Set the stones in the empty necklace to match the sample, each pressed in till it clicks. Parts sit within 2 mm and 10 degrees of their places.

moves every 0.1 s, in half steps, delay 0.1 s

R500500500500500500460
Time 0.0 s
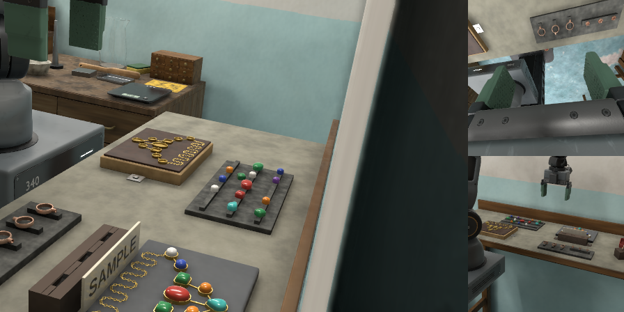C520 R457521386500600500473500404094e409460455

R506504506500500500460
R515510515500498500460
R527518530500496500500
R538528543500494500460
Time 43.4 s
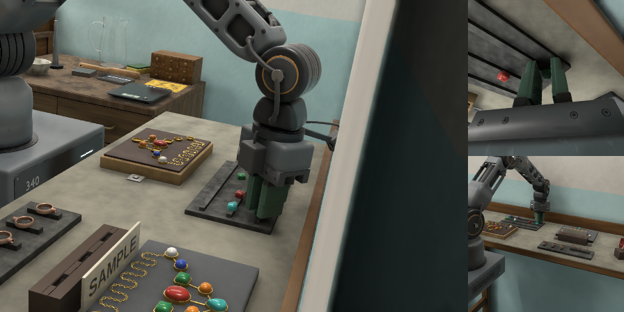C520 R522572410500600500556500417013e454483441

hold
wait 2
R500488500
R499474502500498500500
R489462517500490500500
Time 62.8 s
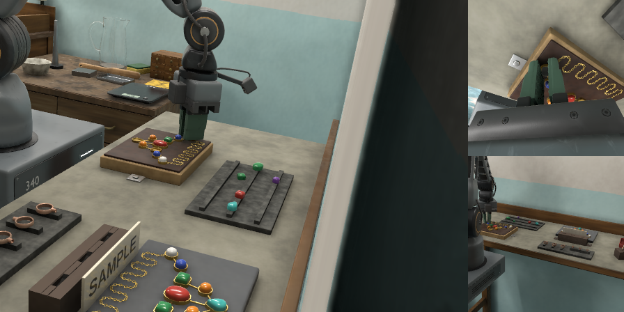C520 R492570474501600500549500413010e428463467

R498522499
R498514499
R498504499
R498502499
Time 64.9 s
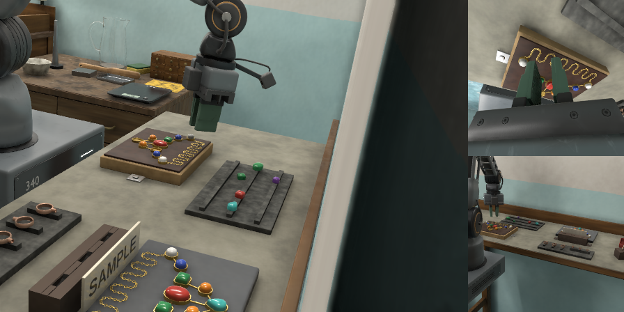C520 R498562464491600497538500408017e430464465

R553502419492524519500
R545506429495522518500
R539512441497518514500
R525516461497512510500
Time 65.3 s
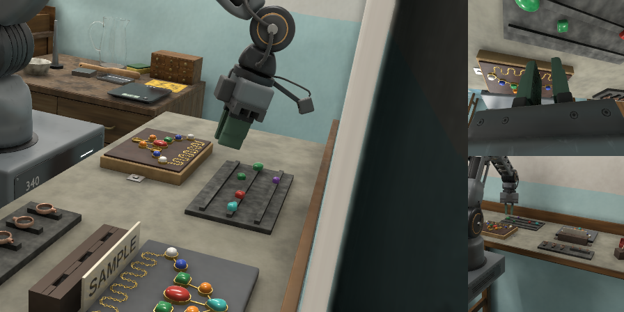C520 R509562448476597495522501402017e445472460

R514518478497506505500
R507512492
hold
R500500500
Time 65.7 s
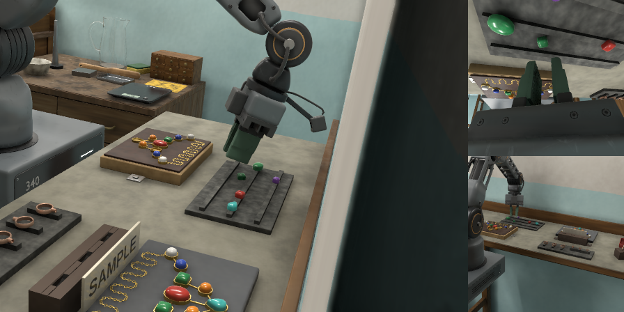C520 R511565443473596495518500402017e451477457

hold
R500504500
R500520500
R500538500
R500536500
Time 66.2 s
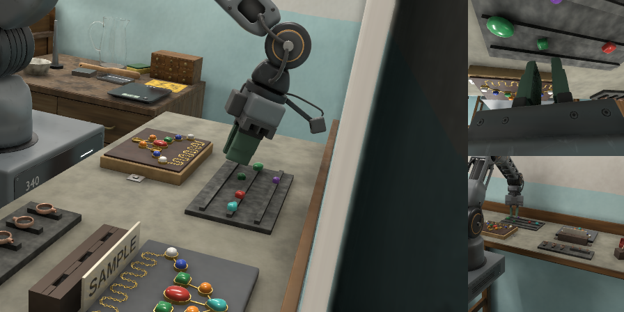C520 R511567443473596495518500402017e452477457

R500524500
R500510500
hold
hold
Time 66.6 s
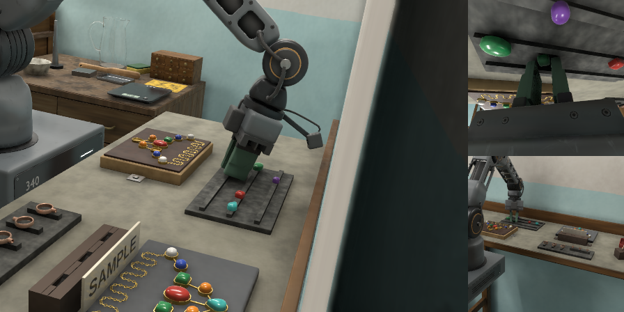C520 R511573443473596495518500402017e454479456

R500500500500502500483
hold
R500500500500500500500
hold
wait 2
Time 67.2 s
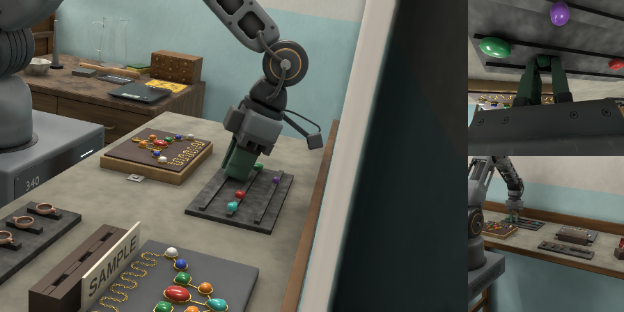C520 R512573443473596495517500402017e454479456

hold
hold
hold
hold
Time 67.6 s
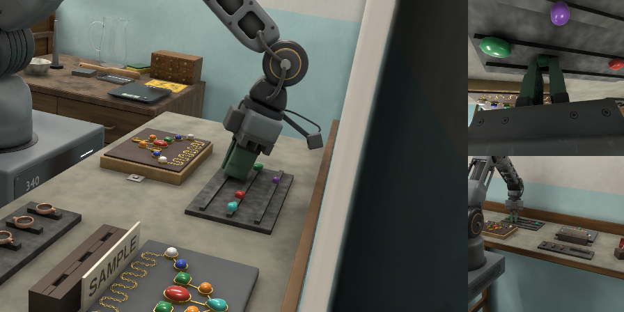C520 R512573443473596495517500402012e454479456

R500488500500498500500
R498474499500494500500
R493464501500484500500
R486462501500472500500
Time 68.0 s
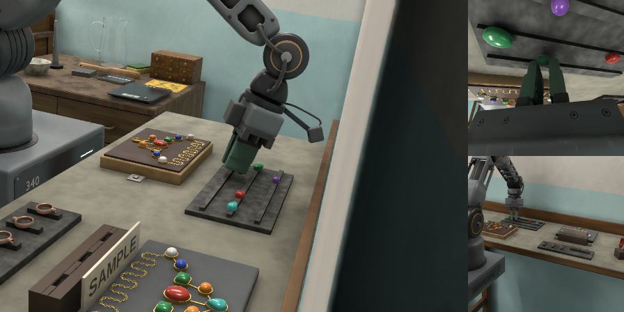C520 R511569443473596494521500402012e453478457

R476468503500466500500
R469476503500466500500
R463484505500466500500
R460488506500466500500
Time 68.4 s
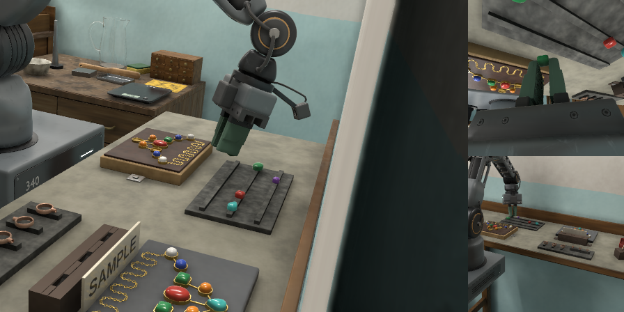C520 R506563444476596488544500410012e446473459

R460492506499464502500
R459496508501466503500
R459498508502466501500
R460498506500466500500
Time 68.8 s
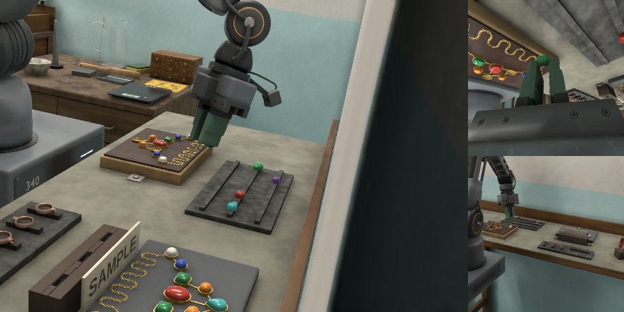C520 R497562445479596482566500425012e437467461

R460500506500466500500
R459502508500466500500
R459500508500466500500
R459500508500466500500
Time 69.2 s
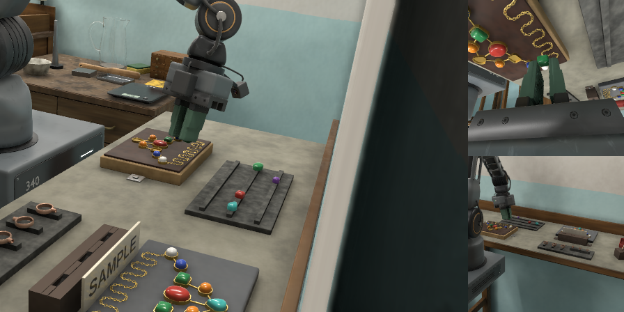C520 R488562447485596477584500445012e428464463

R460504506500464500500
R462506507500466500500
R468508505500474500500
R475510505502482501500
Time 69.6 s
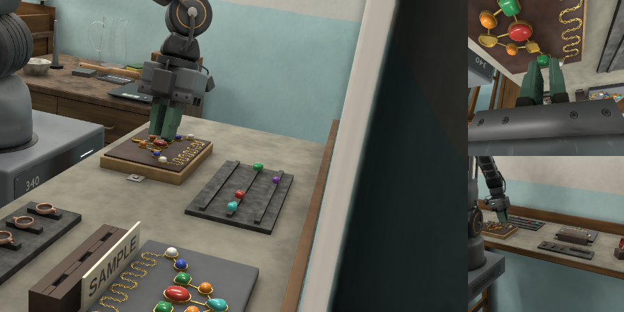C520 R480562448492596474595499468012e419461464

R487506502502490501500
R497502501
hold
hold
R501514498
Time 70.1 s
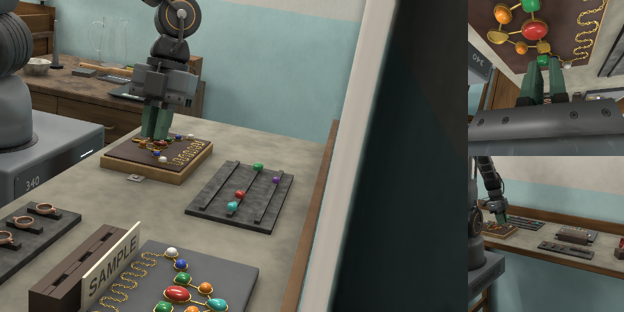C520 R477564449493596474597500474012e416460464

R502526496
R502526496
R501520498
R500520500
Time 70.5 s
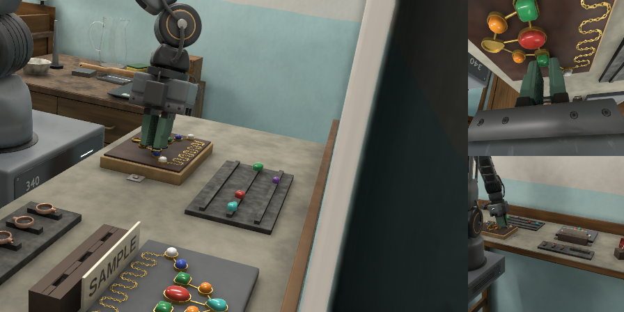C520 R478568448493596474597500474012e420461464

R499526497
R499526497
hold
R499514497496500503500
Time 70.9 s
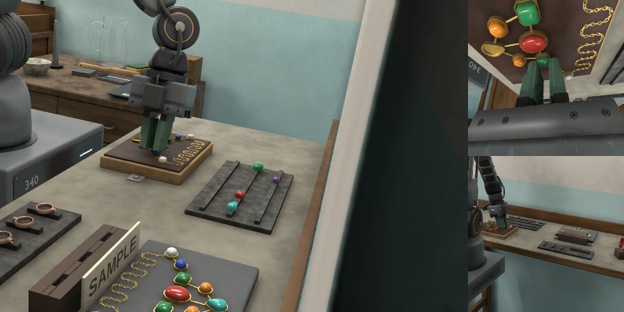C520 R477568449494597475597499474012e420461464

R501504498
R501502498
hold
hold
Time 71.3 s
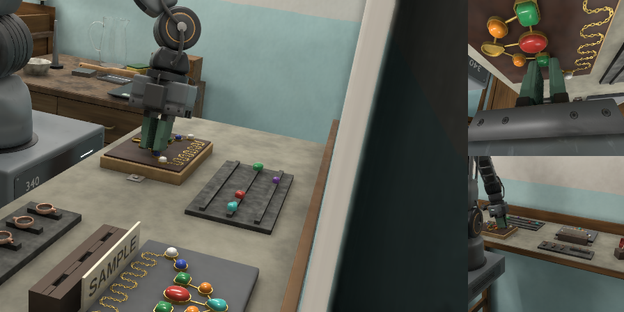C520 R477568449493596473597500474012e420461464

R501502498500500500510
R501500498500500500505
hold
hold
hold
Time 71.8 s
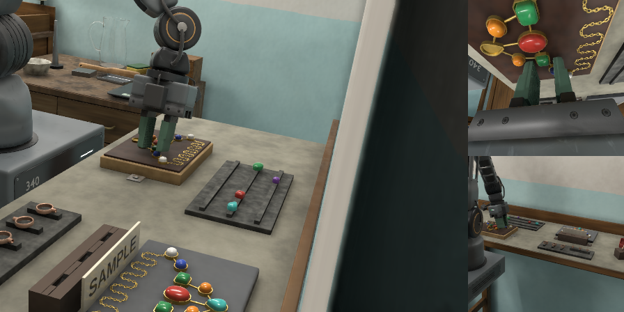C520 R478568448493596474597500474022e420461464

hold
R500498500
R500494500
R500484500
R500478500
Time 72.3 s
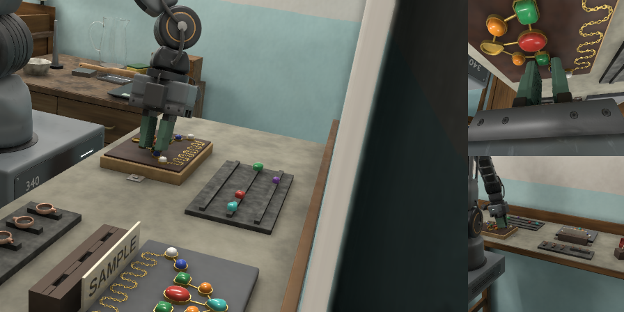C520 R478568448493596473597500474017e420461464

hold
R500496500
hold
hold
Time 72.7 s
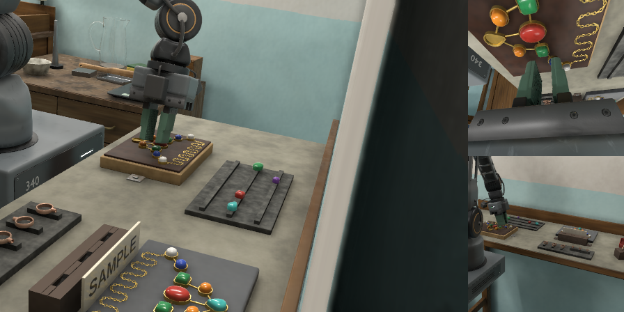C520 R478565448493596473597500474017e417461464

R503492495500502500503
R511486488503502499500
R525486470505504498500
R538490455510506499500
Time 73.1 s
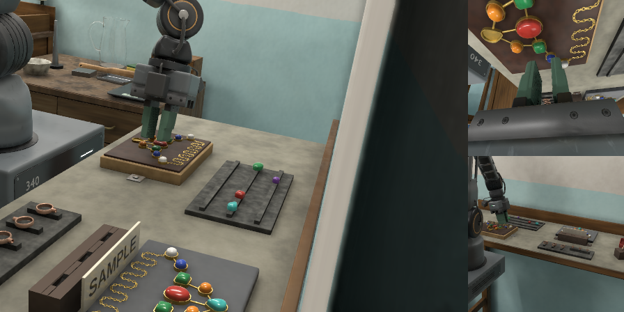C520 R479563447493596474596500473017e417460464

R550494441514508496500
R560496432515508494500
R565498426515510494500
R565500426513510493500
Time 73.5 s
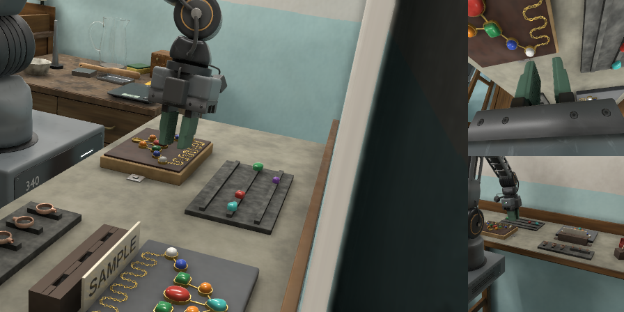C520 R489561435494598484595500468020e425463459

R562502427513510493500
R562504429513510493500
R556508435512508495500
R545510447509506496500
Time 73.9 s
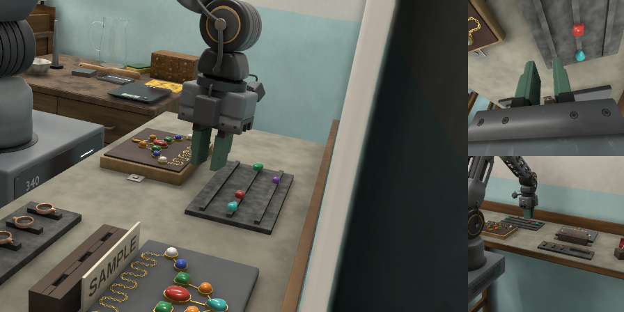C520 R503562419498600494592500461020e437468450

R531512464506504497500
R518514480504504497500
R509508491
hold
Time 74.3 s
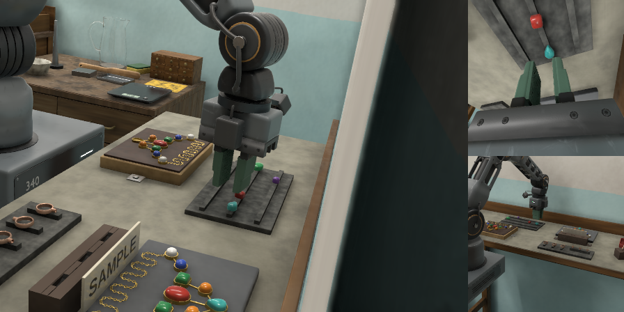C520 R510565410499600500591501458020e443474444

R500500500
hold
R500504500
R500522500
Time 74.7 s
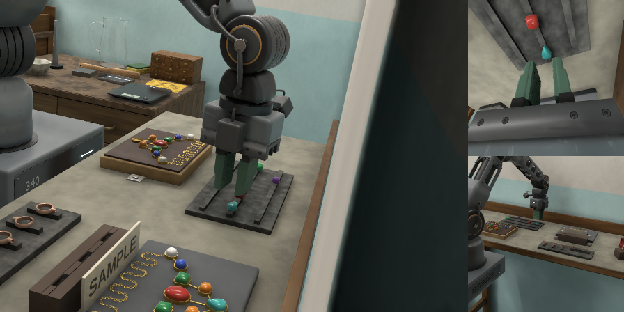C520 R510565410500600500591500457020e444474443

R501538498500498500500
R501536498
R500522500
R500510500
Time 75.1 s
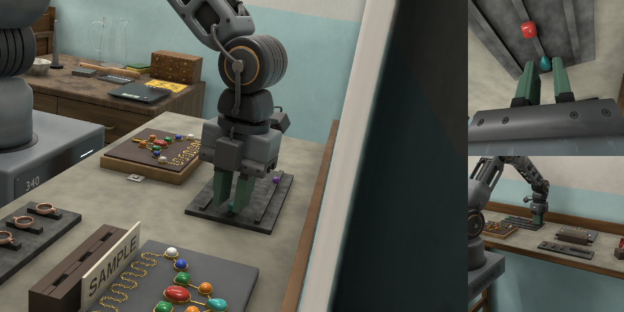C520 R511572410500600500591500458020e446476442

hold
R500500500
hold
R500500500500500500480
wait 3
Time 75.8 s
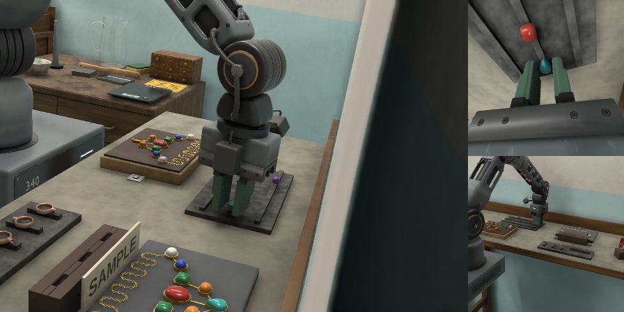C520 R511572410500600500591500458020e447477442

hold
hold
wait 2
R500486500500502500500
R498472504500506500500
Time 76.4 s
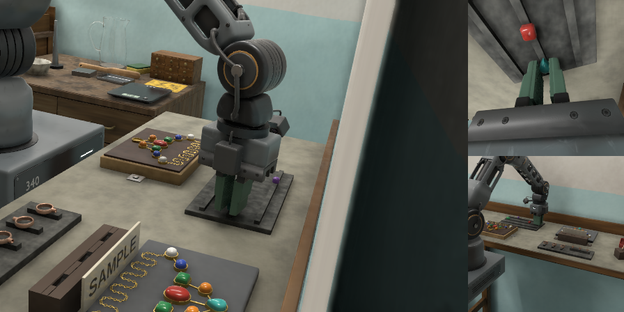C520 R511572410500600500591500458012e447477442

R488464514500516500500
R478464527500526500500
R470468538500534500500
R464478544500536500500
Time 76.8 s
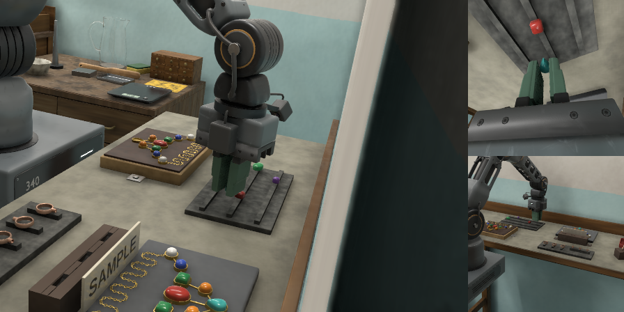C520 R508565413500600500585500448012e442473445

R462488545500536500500
R461492547500534500500
R460494549502534501500
R458496548501536503500
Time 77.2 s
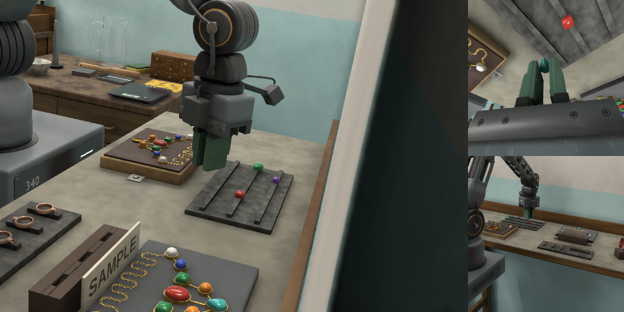C520 R500562423501600500568499427012e434467451

R461500547499536502500
R461500547500536500500
R461500547500536500500
R461500547500534500500
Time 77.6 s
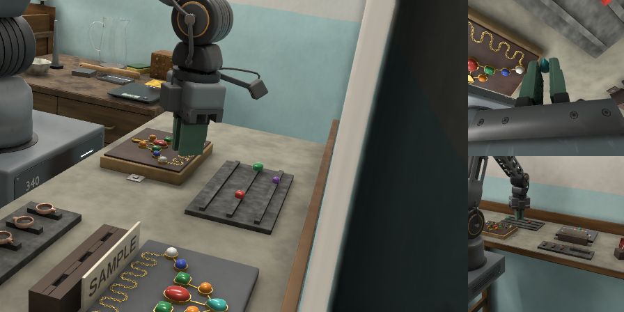C520 R491562433500600500546500411012e425463456

R460500549502534501500
R460500549502536501500
R461500547500536500500
R461500547500536500500
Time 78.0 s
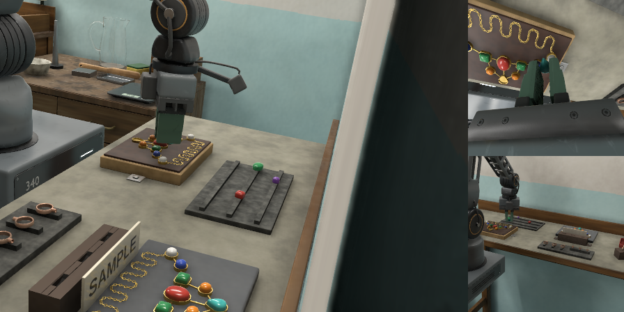C520 R483562444500600500521500402012e417460461

R461500547500536500500
R461502547500534500500
R461504547502534501500
R462504545502534501500
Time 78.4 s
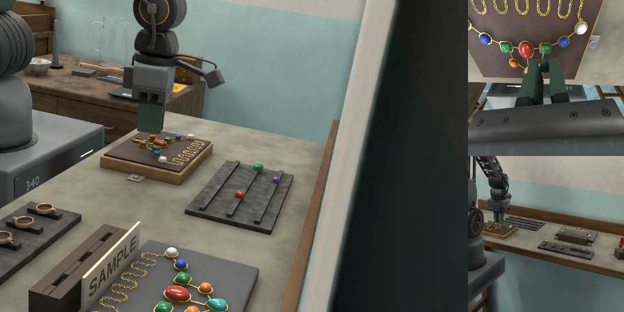C520 R474562454500600499494499400012e408459464

R471504537500526500500
R479506525500516500500
R489504512
hold
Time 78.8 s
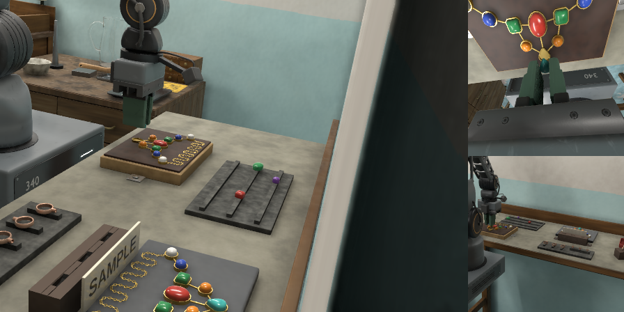C520 R467563462500600500475500403012e402459465

R500500500
hold
R500504500
R503518499
R504534497
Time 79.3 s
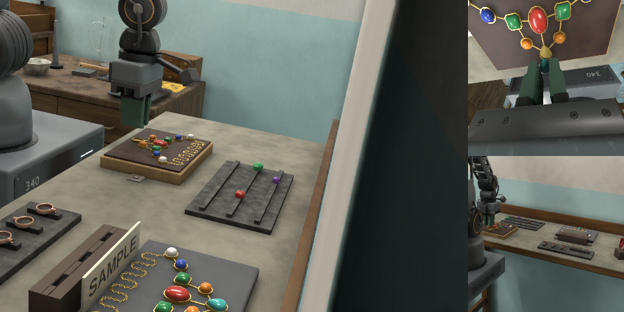C520 R467563463500600500475500403012e401459465

R502534496
R499524497
R500520500
R500524500
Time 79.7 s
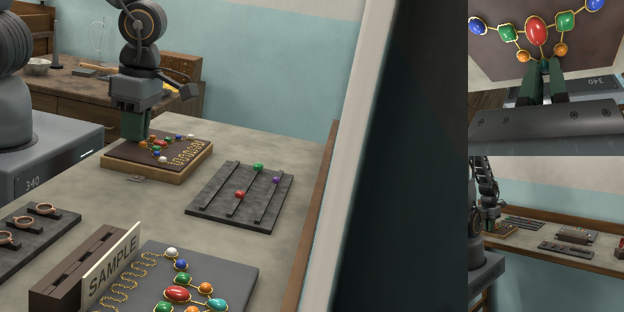C520 R467569462500600500475500403012e407459464

R500526500
R500524500
R500514500
R500504500
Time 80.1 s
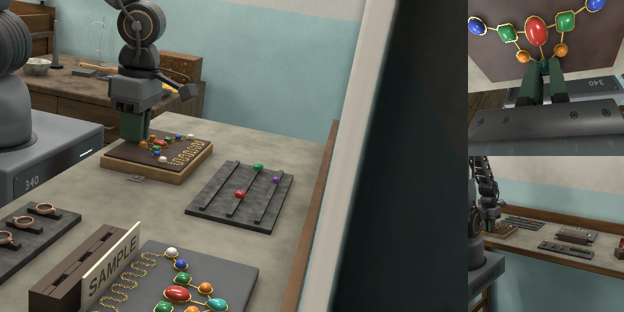C520 R467570462501600500475500403012e408459464

R500502500
hold
hold
R500500500500502500510
R500500500500502500505
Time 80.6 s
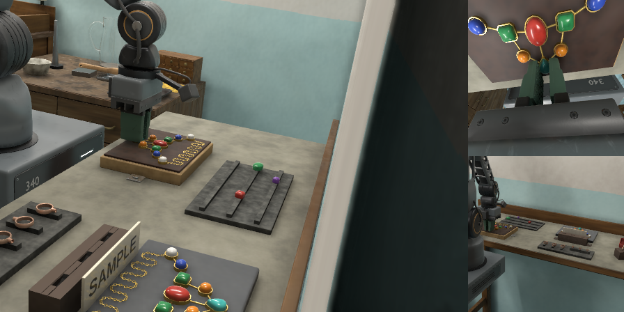C520 R467570462500600500475500403012e407459464

hold
hold
hold
R500498500
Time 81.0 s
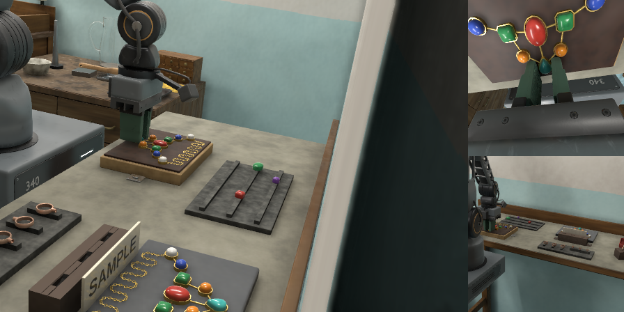C520 R467570462500600500474500403017e407459464

R500496500
R500494500
R500488500
R500480500
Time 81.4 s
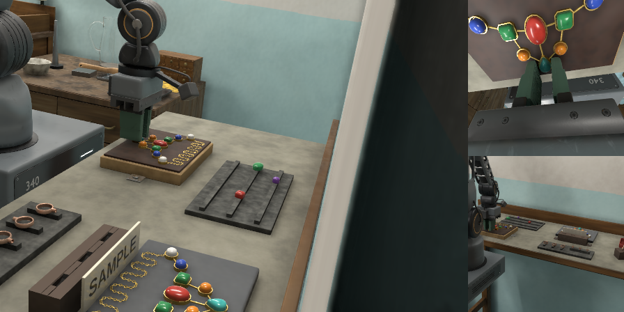C520 R467569462500600500474500403017e407459464

R500472500
R500468500
R500478500
hold
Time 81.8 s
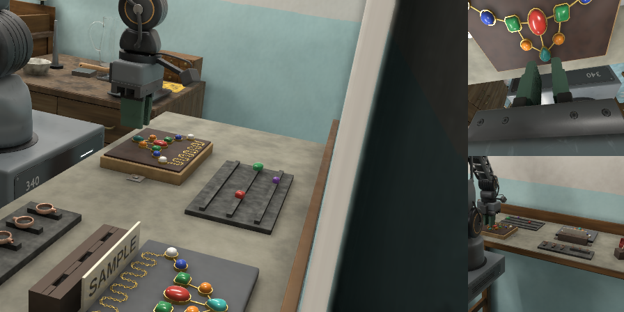C520 R467562462501600500474500403017e401459465

hold
hold
R500488500500500500540
R498474499499500502540
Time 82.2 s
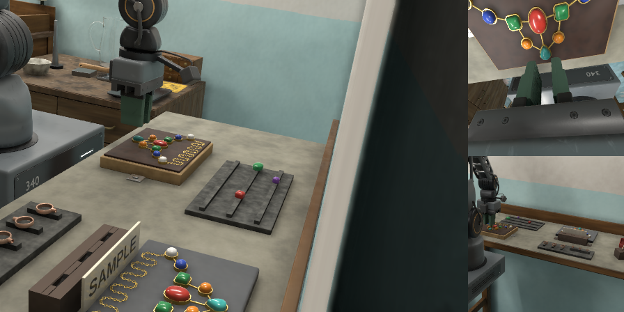C520 R467562462500600500474500403017e401459465

R489458499500500500540
R478446502500500500536
R458440502
R440444502
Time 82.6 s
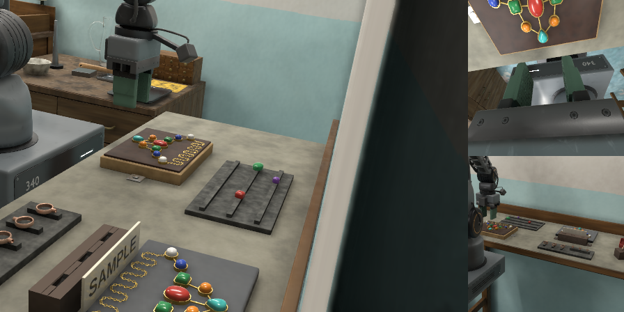C520 R464552462500600500474500403046e392460465

R433456502
R439470503
R456484501
R472492501
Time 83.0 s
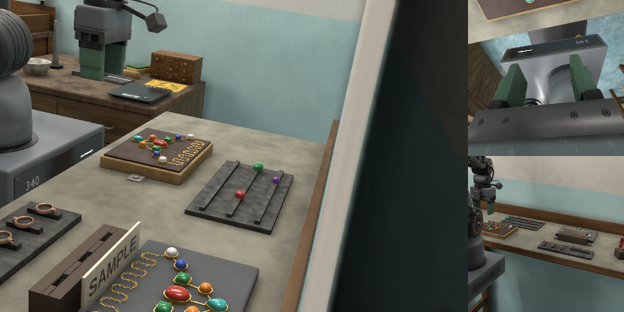C520 R450543463501600500474500403059e371466466

R487498500
hold
R500500500
hold
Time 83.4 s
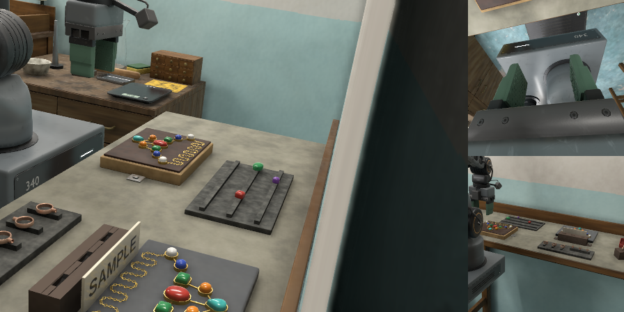C520 R448542463500600500474500403059e366468466

hold
hold
hold
hold
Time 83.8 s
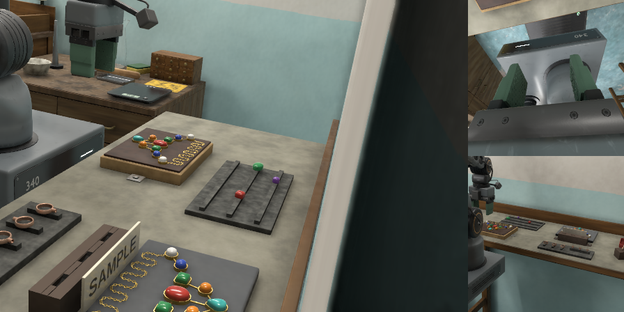C520 R448542463500600500474500403059e366468466

hold
hold
hold
hold
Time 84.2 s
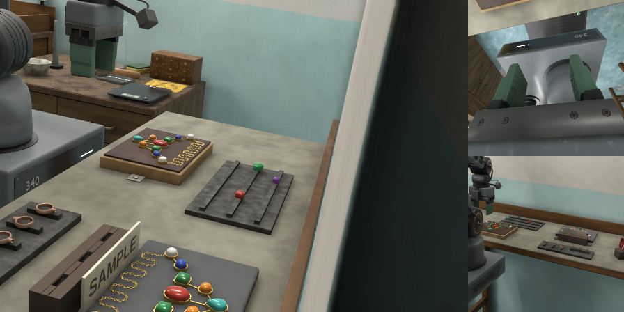C520 R448542463500600500474500403059e366468466

done
